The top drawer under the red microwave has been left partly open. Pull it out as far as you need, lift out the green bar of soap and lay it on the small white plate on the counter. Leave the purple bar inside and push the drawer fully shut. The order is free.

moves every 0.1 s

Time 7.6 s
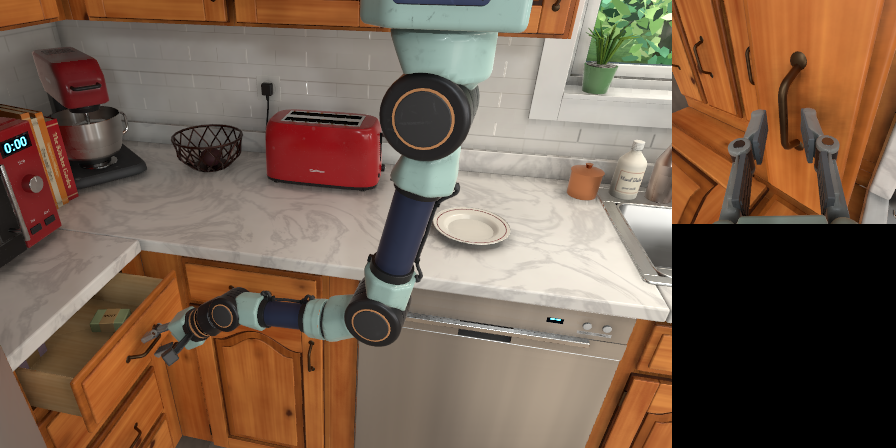C529 R402691446419556518445417512032e519636411

R494505501
hold
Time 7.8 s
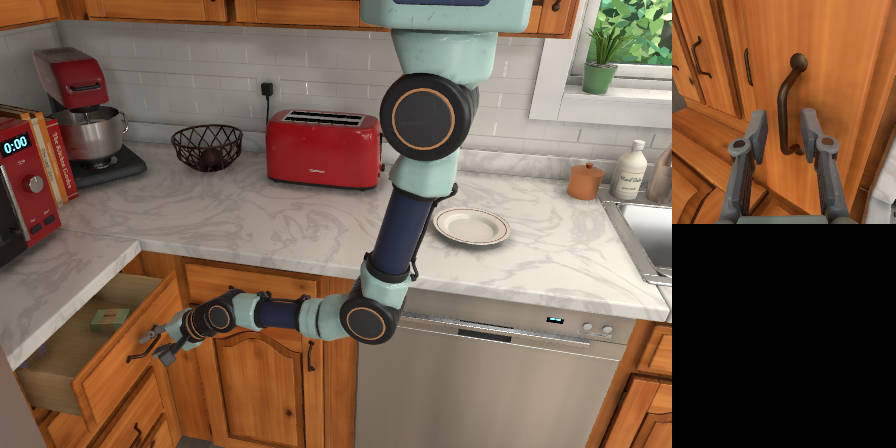C529 R401691447419556518445417512032e516636412

hold
hold
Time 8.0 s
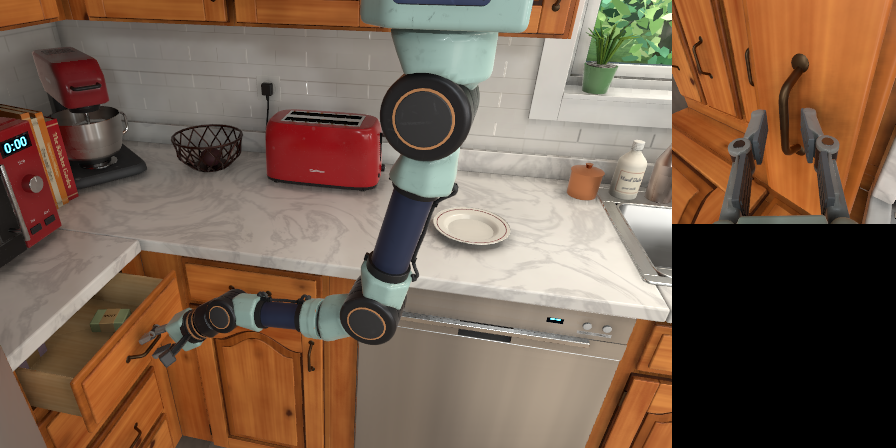C529 R401691447419556518445417512032e517636412

R500500500500500500468
hold
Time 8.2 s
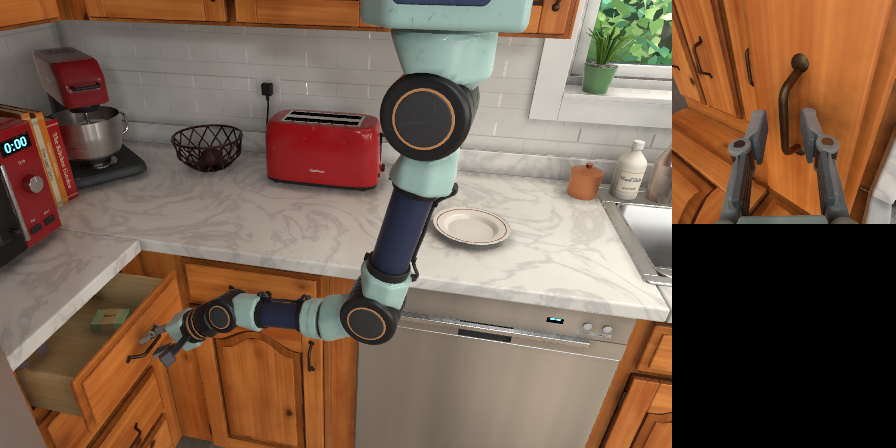C529 R401691447419556518445417512029e517636412

hold
hold
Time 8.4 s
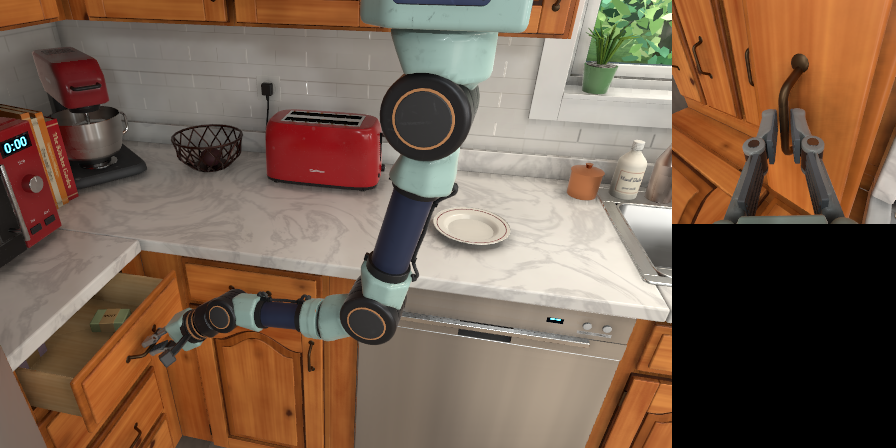C529 R401691447419556518445417512010e517636412

hold
hold
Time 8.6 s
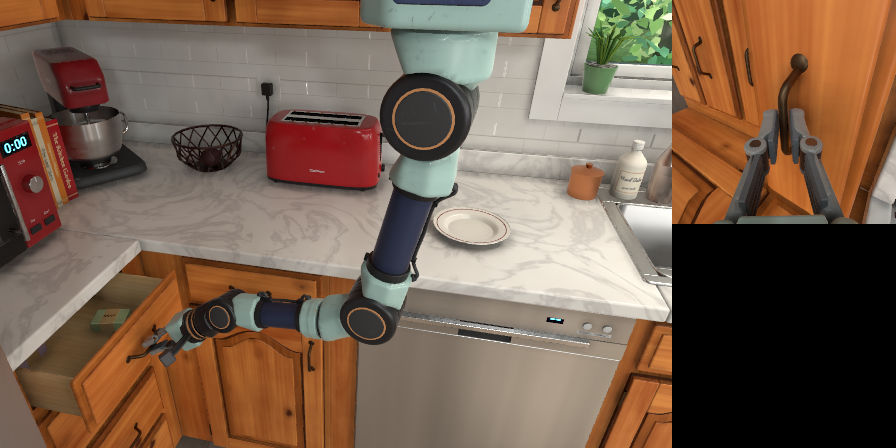C529 R401691447419556518445417512010e517636412

R501500500
R506500499
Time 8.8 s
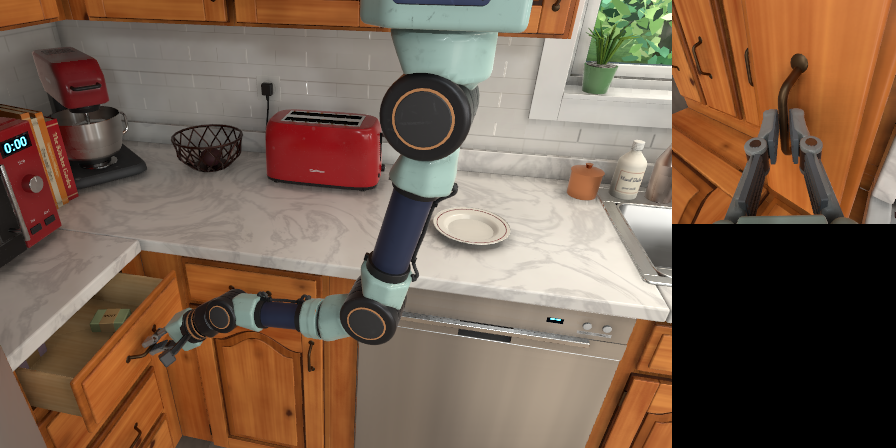C529 R401691447419556518445417512010e517636412

R514500497
R527500494
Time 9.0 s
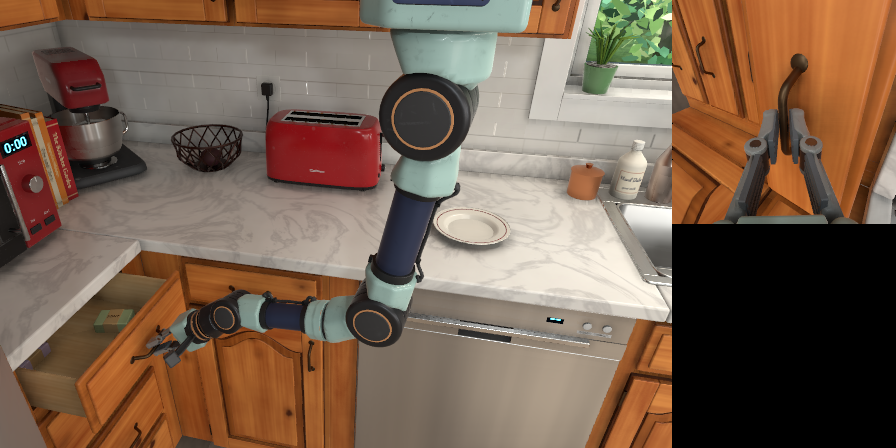C529 R405691446419556517445417512010e519636411

R537500492
R545501491
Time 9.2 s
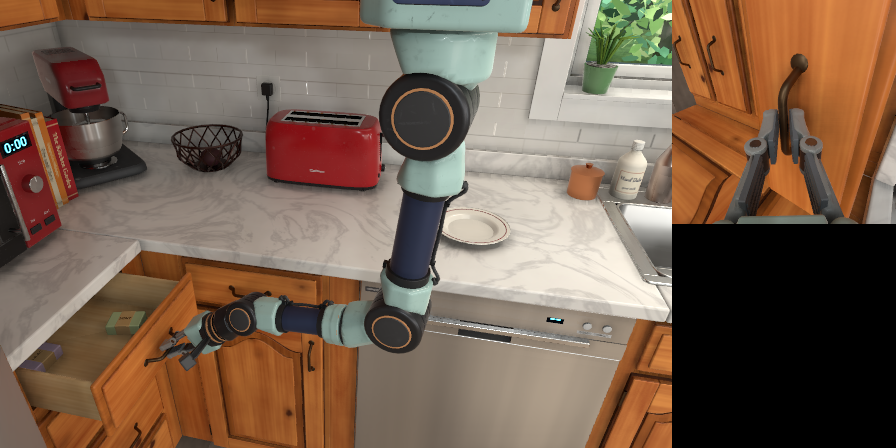C529 R411691444419556517445417512010e527637408

R546501490
R545501491
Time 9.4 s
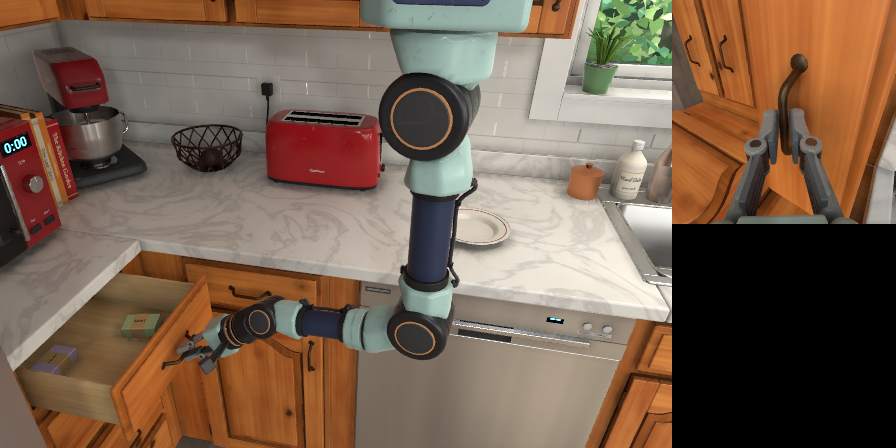C529 R423691442419556517445417512010e536637404

R541500492
R530500494
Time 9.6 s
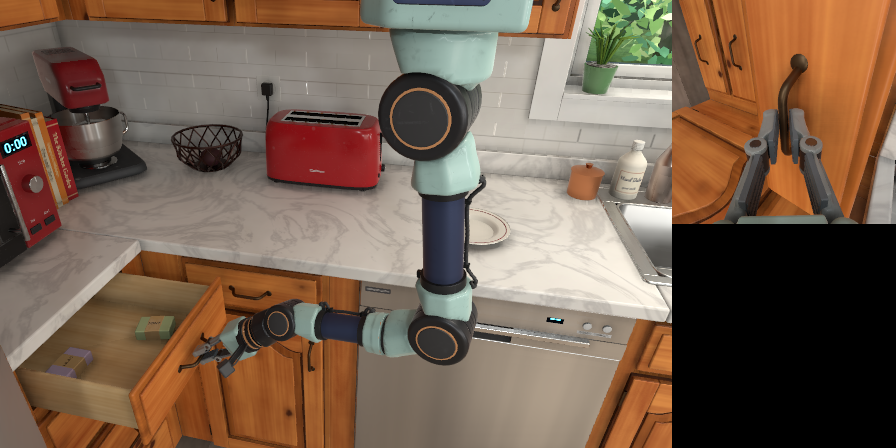C529 R432691440419556517445417512010e544636401

R518500497
R508500499
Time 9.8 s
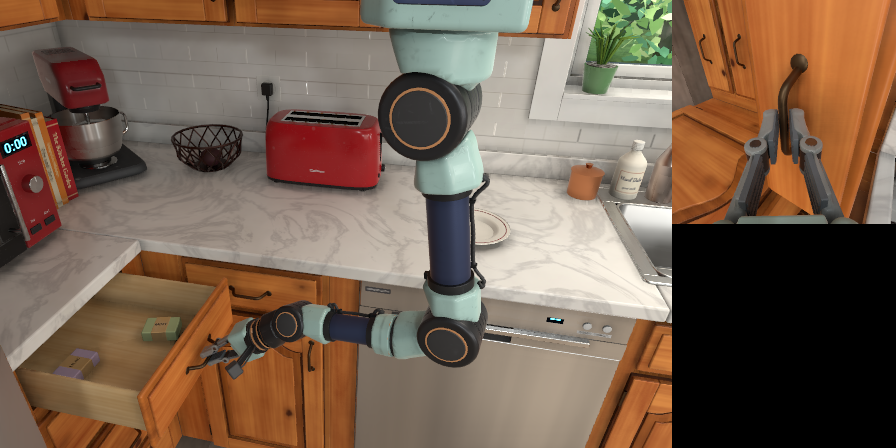C529 R434691439419556517445417512010e547635399

hold
hold
hold
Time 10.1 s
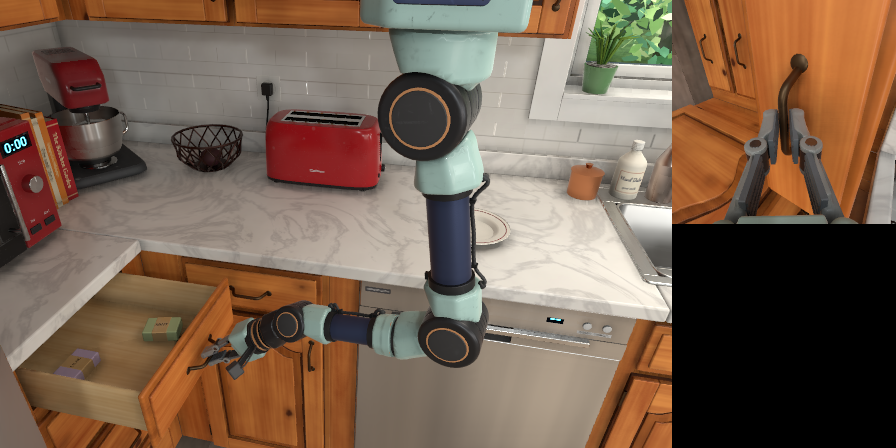C529 R435691439419556517445417512010e548635398

R503499500500501499540
R505498500500501499540
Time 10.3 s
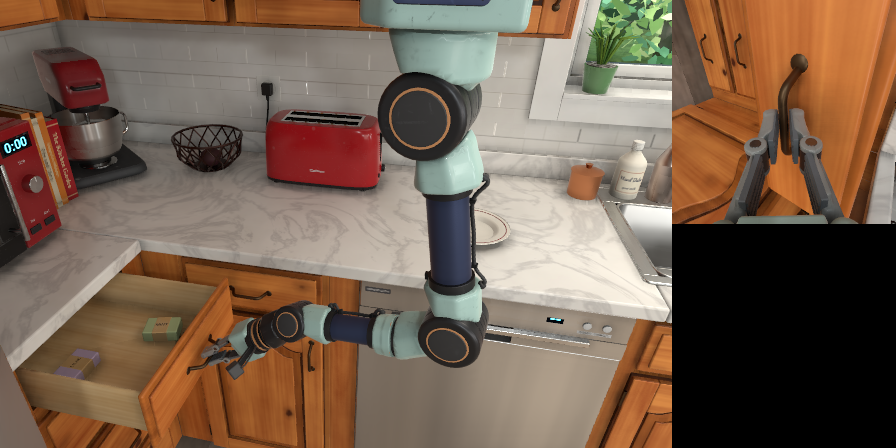C529 R435691439419556517445417513011e548635398

R510495499501500500540
R513491497500500500540
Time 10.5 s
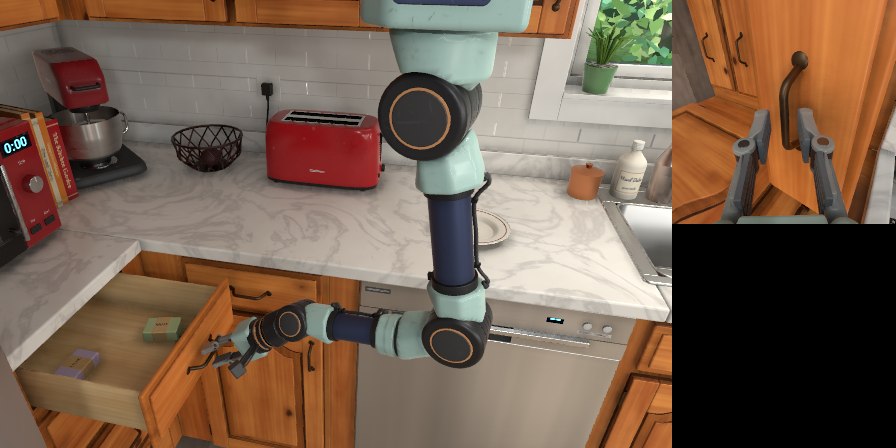C529 R437690439419556518445417512032e550634397

R518484496495503499538
R518478498490505498500
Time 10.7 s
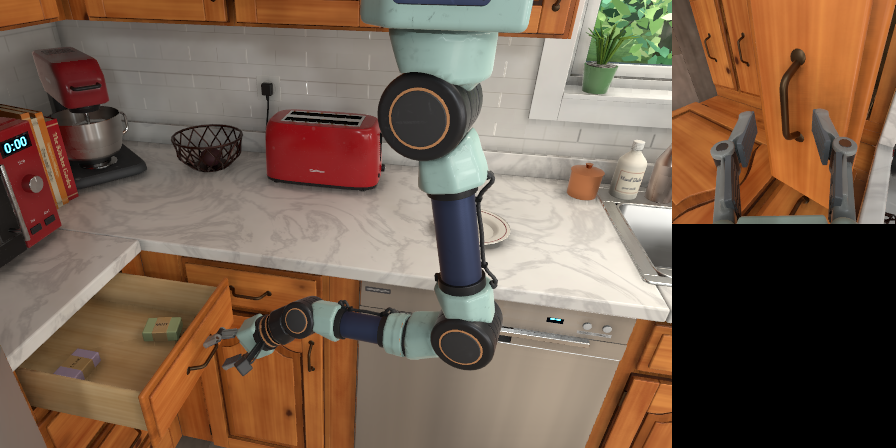C529 R441687438420557517445418516060e553633395

R511471502486507497500
R501465506484507496500
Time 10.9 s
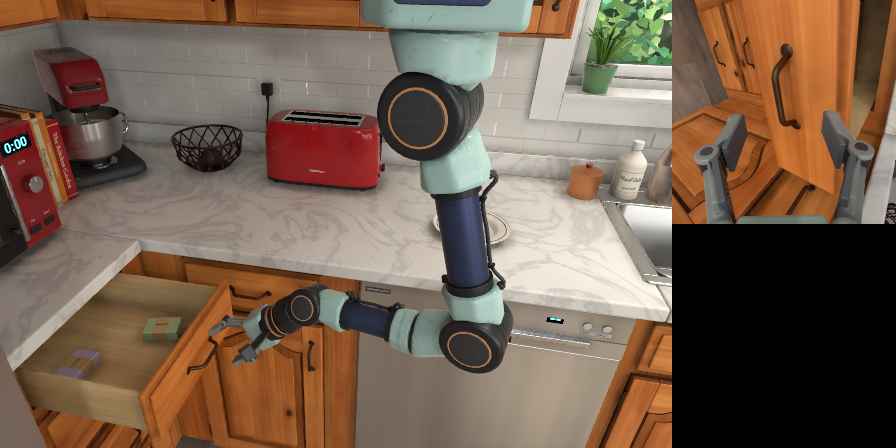C529 R443683438422560516444420523070e555633393

R493463510484507494500
R489466512485508494500
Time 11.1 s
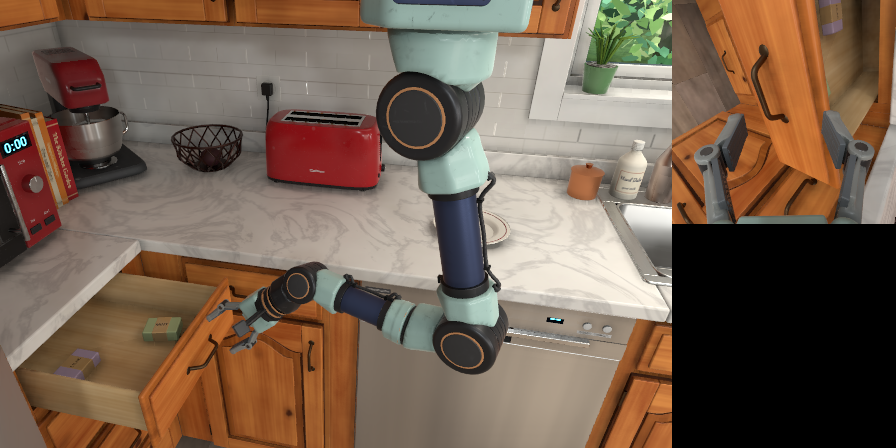C529 R443673440425565512443428538070e552634394

R484471513485509493500
R480477514485509492500
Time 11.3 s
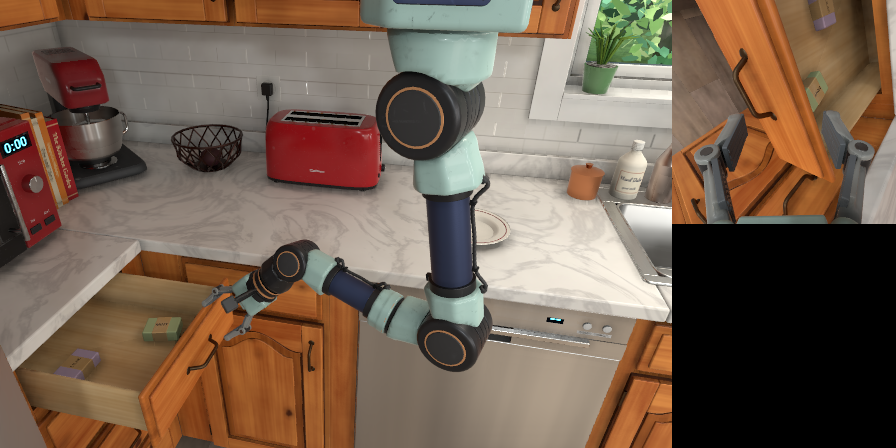C529 R440667442429570509442435549070e546635397

R474483516486509492500
R471490518487510492500
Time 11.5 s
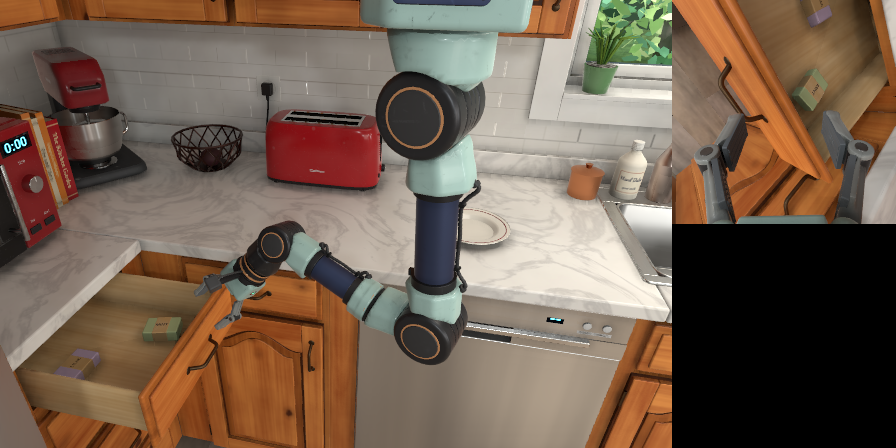C529 R435663446434575506442444559070e537637403

R469496518487511491500
R468498517488511491500
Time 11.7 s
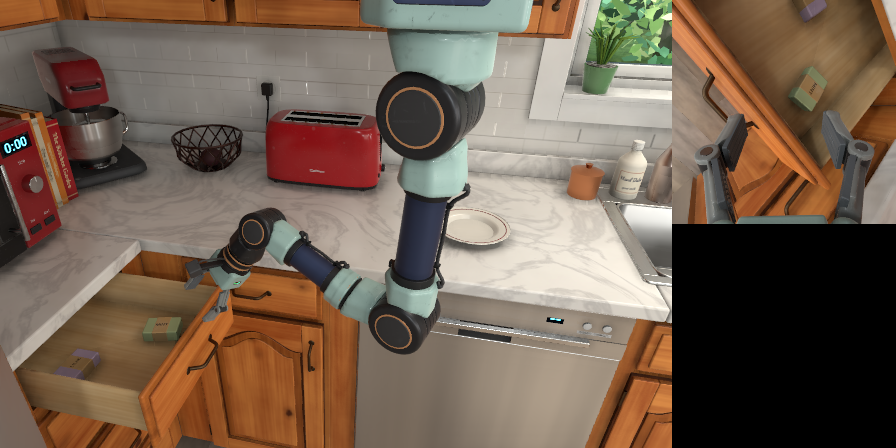C529 R428662450439579504445454569070e527637409

R468499516489511492500
R469500516489512492500
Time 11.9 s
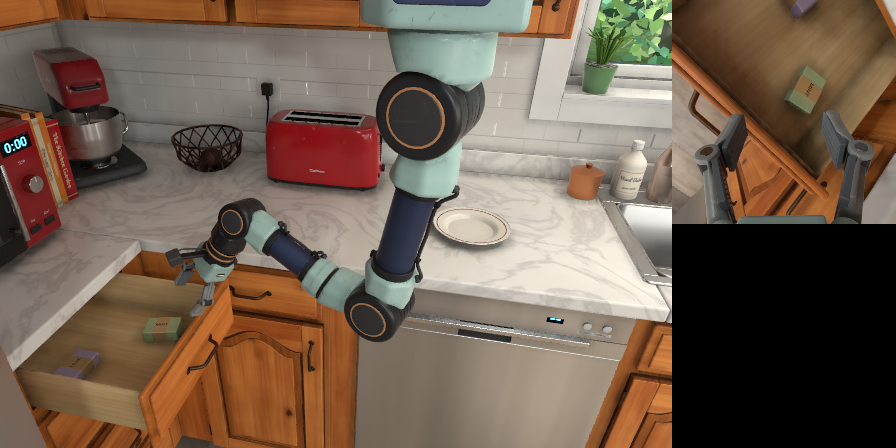C529 R423662452443582502447461575070e517635415

R471501516490513492500
R472503516491514492500
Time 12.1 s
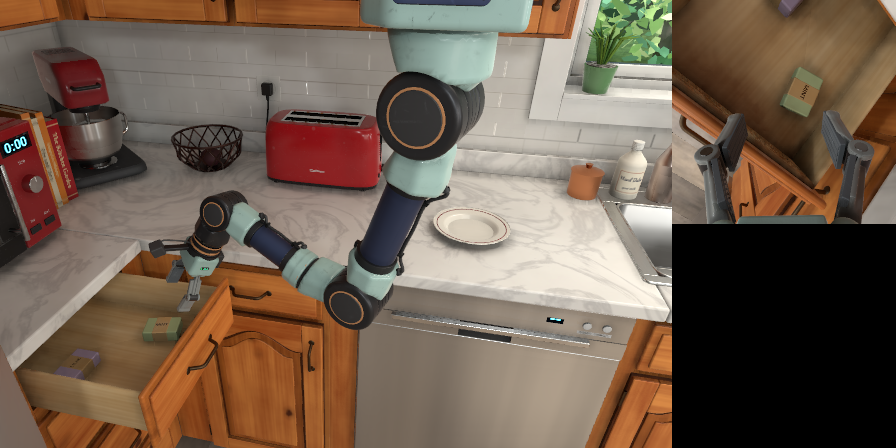C529 R415663457449586500454473584070e508633419

R474507515491514493500
R476511513491514493500
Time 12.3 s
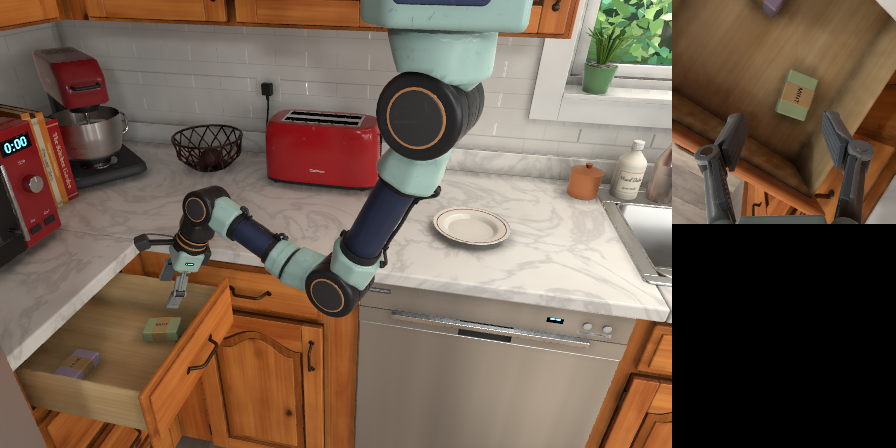C529 R409664460454589499462481591070e500630424

R480514512492514493500
R481518511493515493500
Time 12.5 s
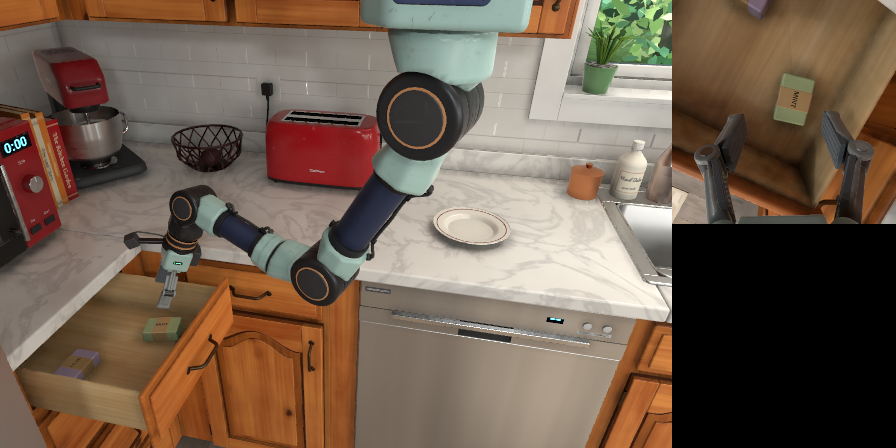C529 R405666462458591498468487594070e494626427

R483521511494515493500
R485520509495514494500
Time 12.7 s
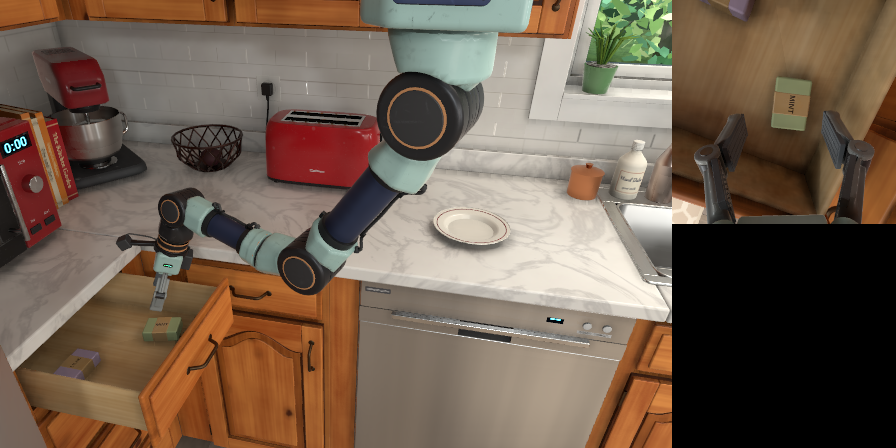C529 R401672465464593498481495598070e488622430

R489515507496511495500
R494510504498507497500
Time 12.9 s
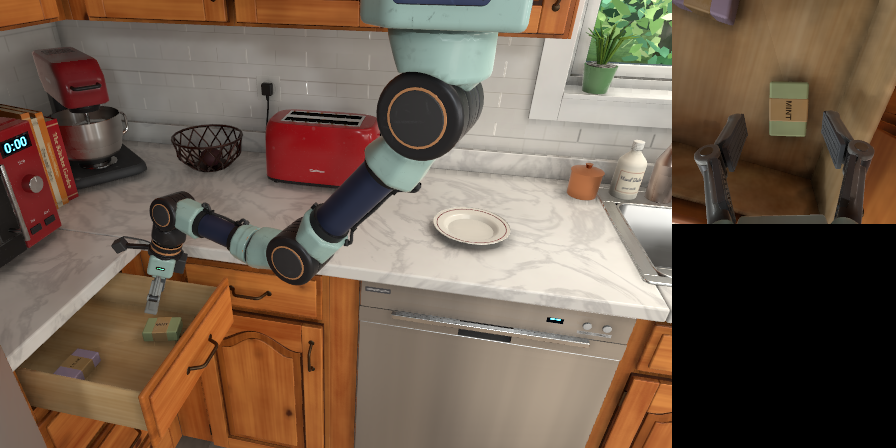C529 R398675466468595497490499599070e484619432

R498505502499503499500
hold
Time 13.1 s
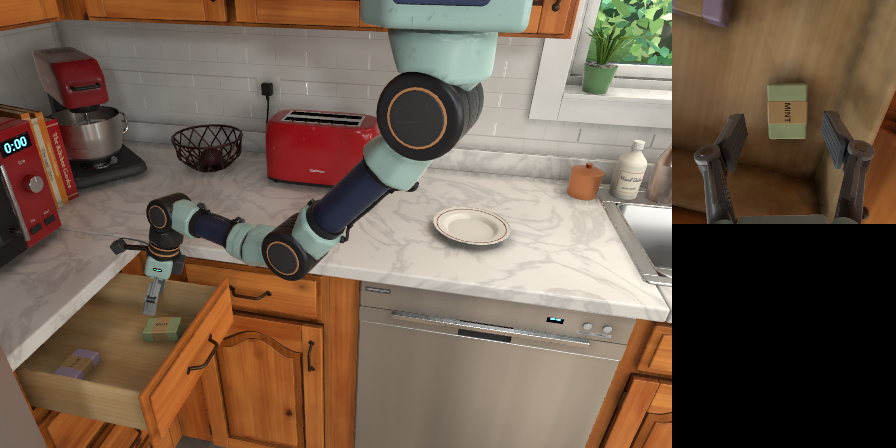C529 R397676467469595497492500600070e483618432

hold
hold
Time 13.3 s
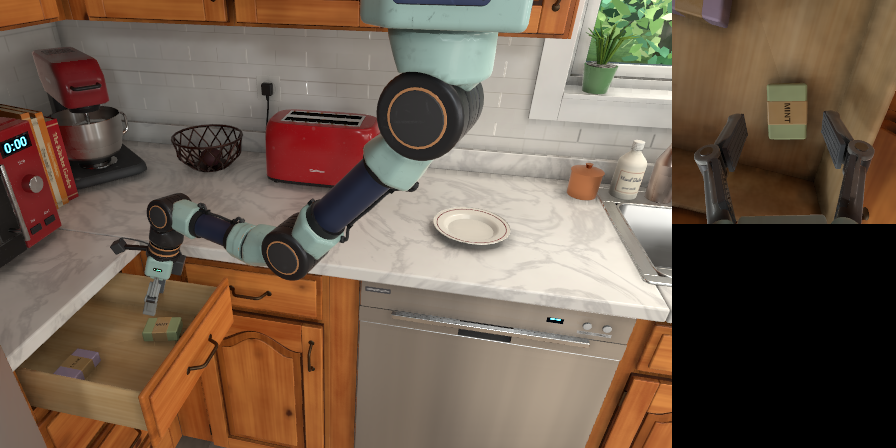C529 R397676467469595497492500600070e483618432

R500507500
R499515501500501500500
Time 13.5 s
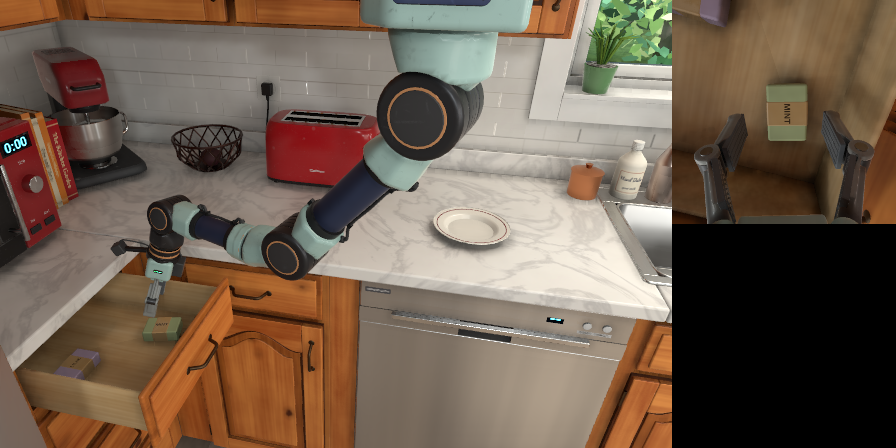C529 R397678467469595497492500600070e483618432

R499526501
R499534502500501500500
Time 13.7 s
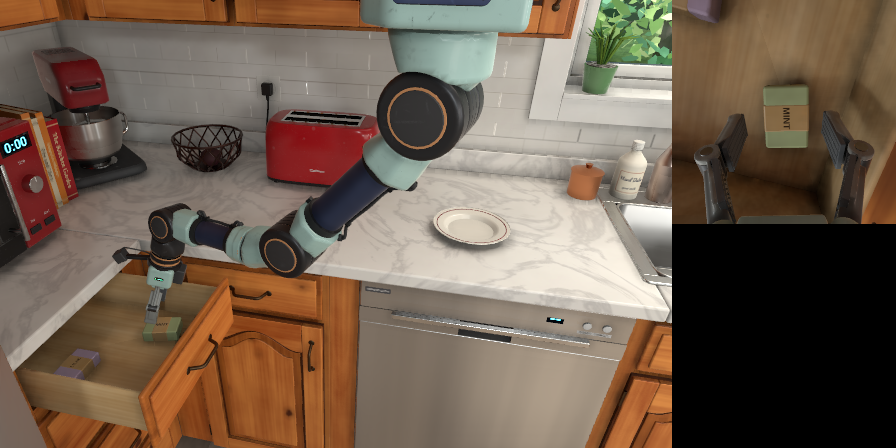C529 R397685467469595497493501600070e482617433

R499536501501501500500
R499530501501501501500
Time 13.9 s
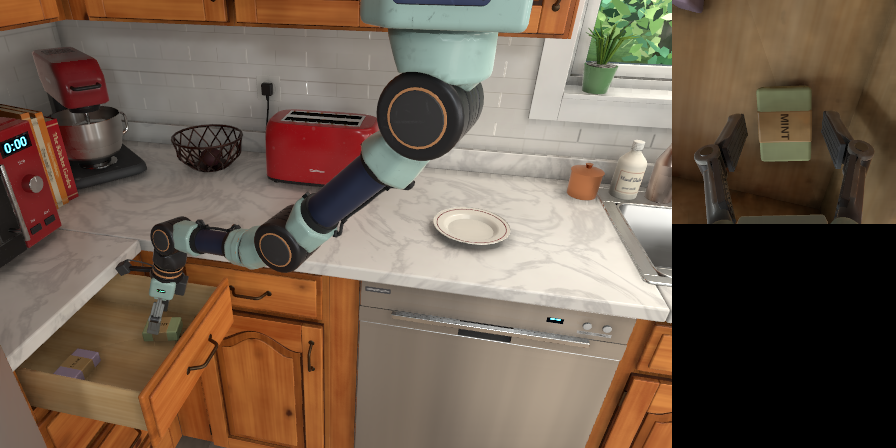C529 R397692468469595498494500600070e480615434

R500522500
R500515501
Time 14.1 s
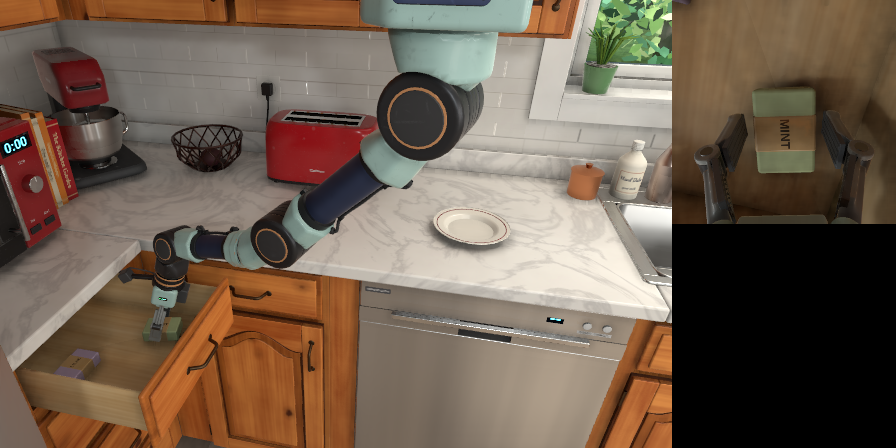C529 R397697468469595498494500600070e478613435

R500507500
R500502500
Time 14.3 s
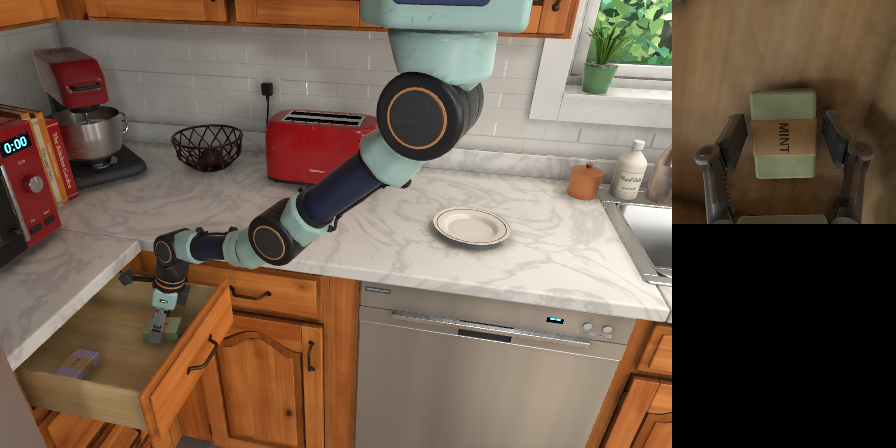C529 R397698468468595498494500600070e477612435

hold
hold
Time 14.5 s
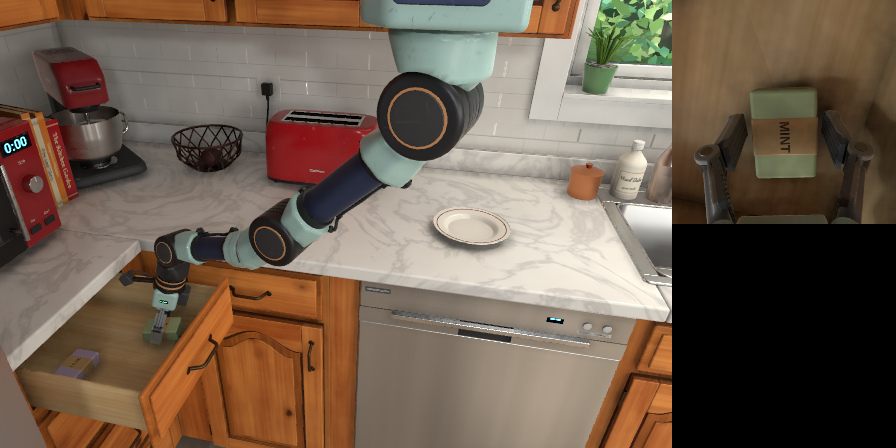C529 R397698468468595498494500600070e477612435

hold
hold
R500500500500500500460
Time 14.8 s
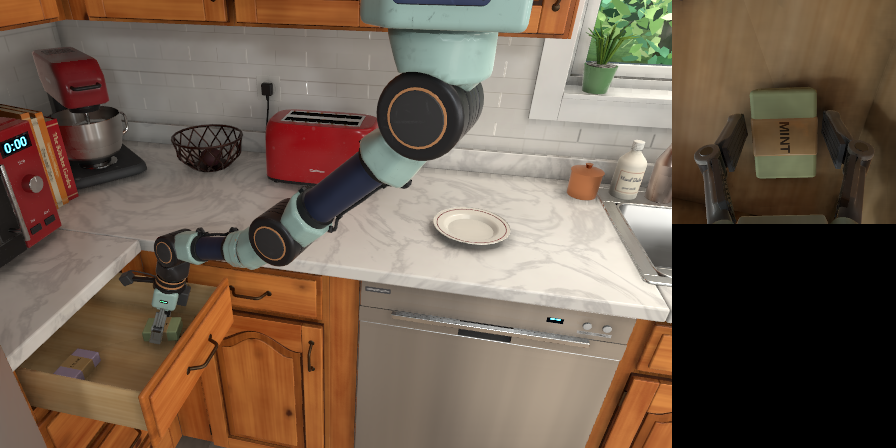C529 R397698468468595498494500600070e477613435

R500500500500500500460
R500500500500500500460
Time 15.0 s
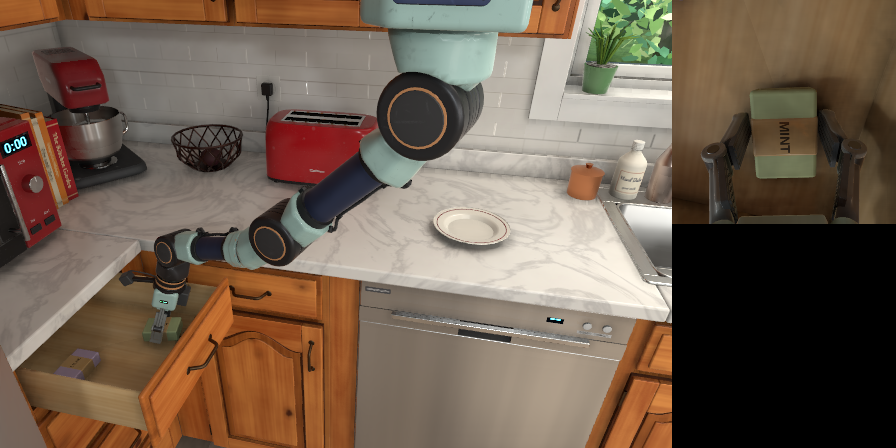C529 R397698468468595498494500600057e477613435

R500500500500500500460
R500500500500500500460
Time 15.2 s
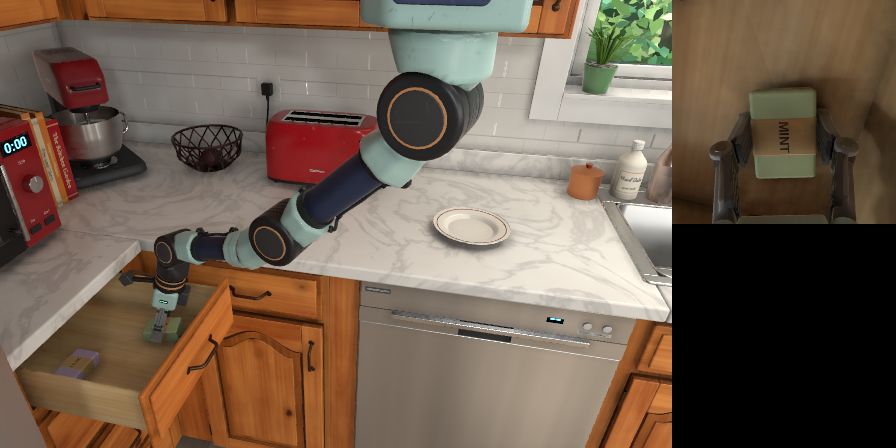C529 R397698468468595498494500600054e477612435

R500500500500500500490
R500497500500500500490
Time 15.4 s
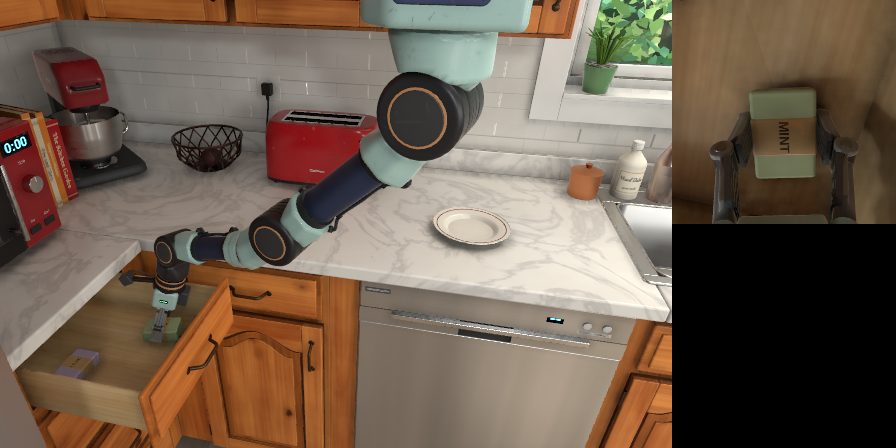C529 R397698468468595498494500600054e477612435

R500492500500500500490
R499483500
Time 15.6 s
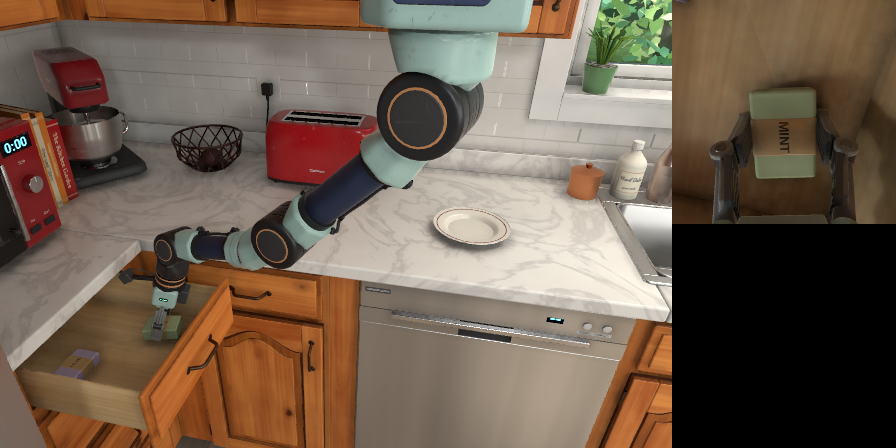C529 R397695468468595498494500600054e478614435

R499472500
R500463500
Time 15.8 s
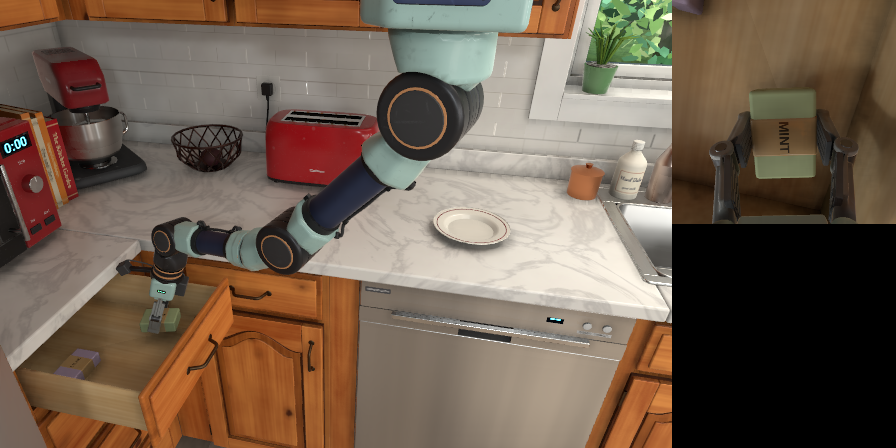C529 R397688468468595499494500600054e480616434

R500457500
R500457501
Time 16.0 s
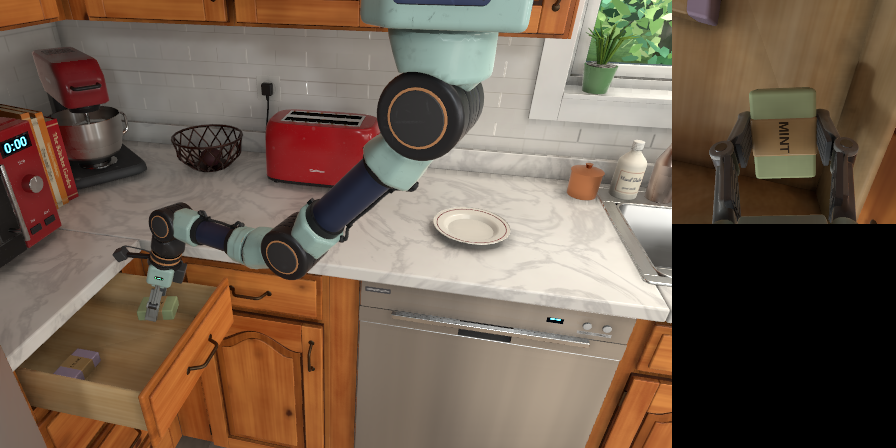C529 R397679468468595499494500600054e482618432

R499459501
R500467500
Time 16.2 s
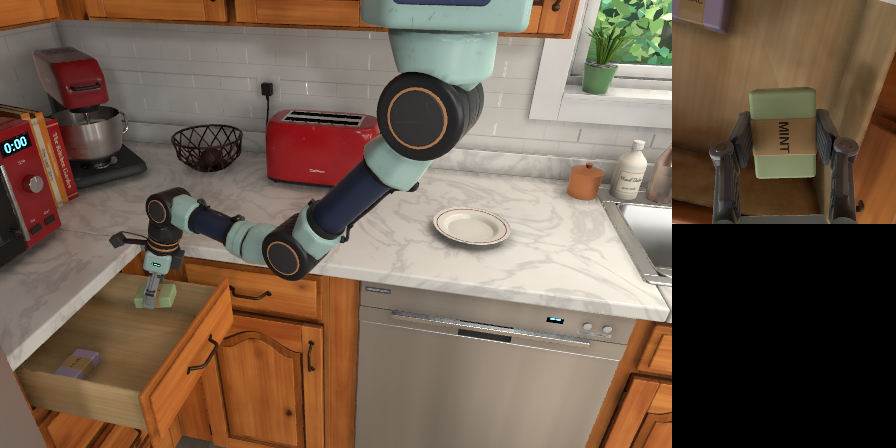C529 R397673468468595499494500600054e483618432

R499477500
R500488500
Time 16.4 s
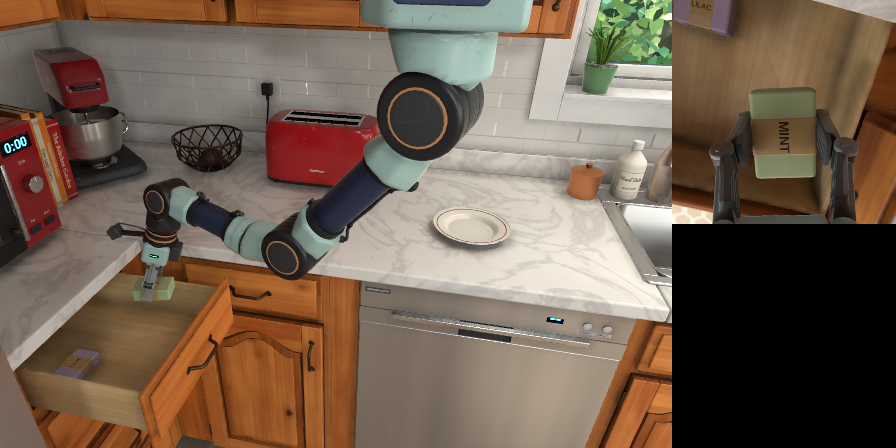C529 R397667468468595498494500600054e483618432

R499495500
R500498500
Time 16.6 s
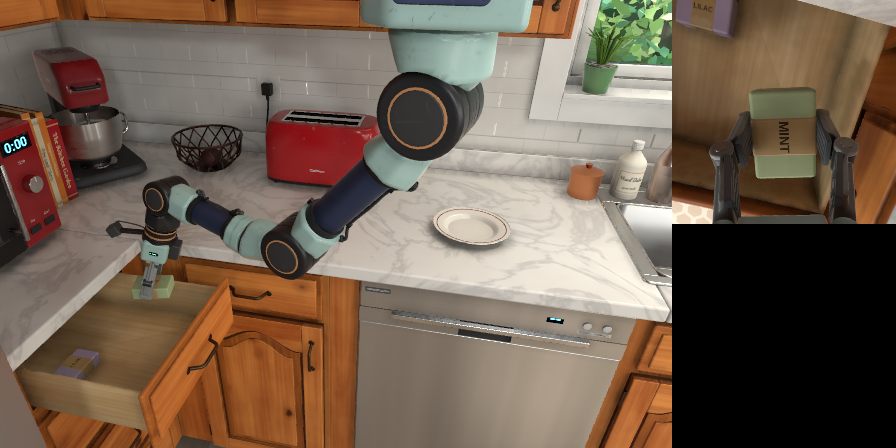C529 R397667468468595498494500600054e482618432

hold
hold
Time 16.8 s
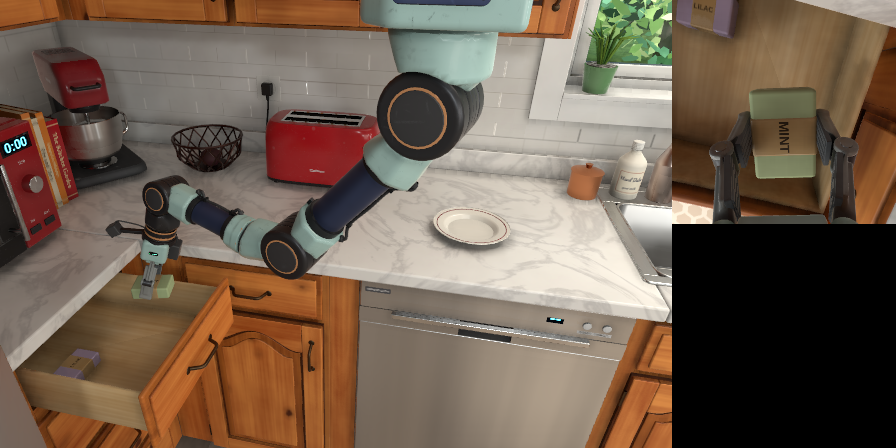C529 R397666468468595498494500600054e482618432

R507496503500501500500
R515490507500503500500
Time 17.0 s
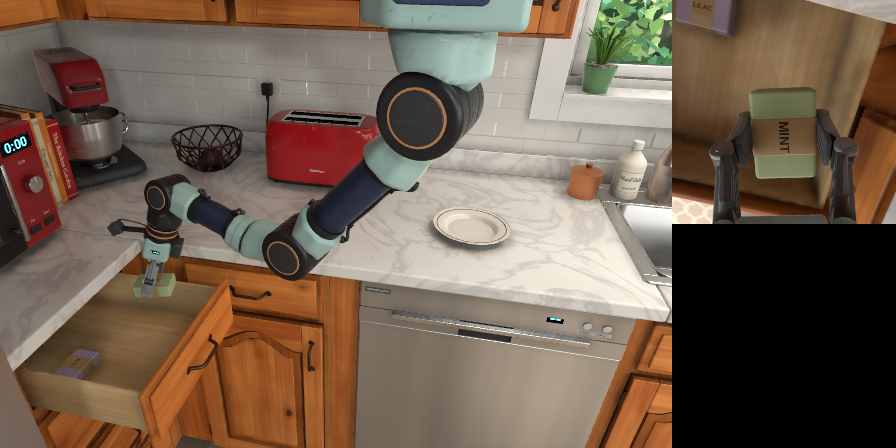C529 R399665468468595499496500600054e483618432

R528483513500504500500
R537477517501505500500
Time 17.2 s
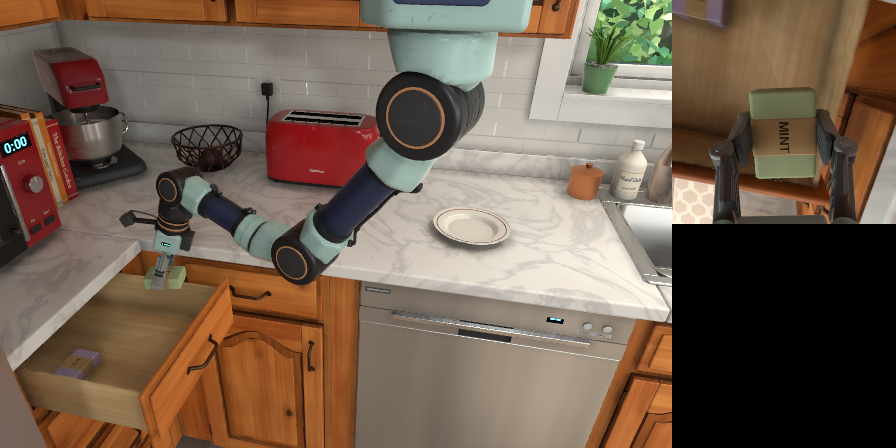C529 R406661472468595500499499600054e487621432

R543474519501507499500
R545472520500508499500
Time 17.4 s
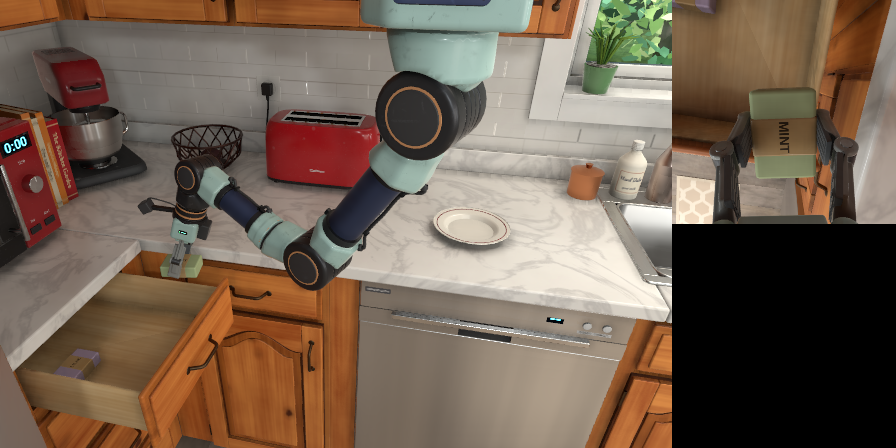C529 R415655475468595503505499600054e492624432

R545471521500508499500
R546473521501509499500
